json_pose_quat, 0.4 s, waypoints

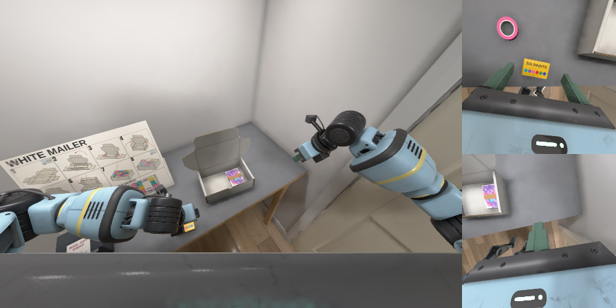R 504 -248 185, 33 20 -92, 50 -86 0, 0. L 319 169 77, 29 10 -95, 33 -95 1, 96. Base. Head 0 47. Camera 124 0 618, 68 0 -73, 0 -100 0
{"right": {"position": [0.504, -0.248, 0.185], "rotation": [0.053, -0.947, -0.256, -0.188], "gripper": 0.000}, "left": {"position": [0.319, 0.169, 0.077], "rotation": [0.023, -0.974, -0.163, -0.155], "gripper": 0.096}, "base": [0.000, 0.000, 0.000], "head": [-0.001, 0.821]}

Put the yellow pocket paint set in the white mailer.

{"right": {"position": [0.504, -0.247, 0.185]}, "left": {"position": [0.316, 0.172, 0.026], "rotation": [0.025, -0.973, -0.171, -0.155]}}
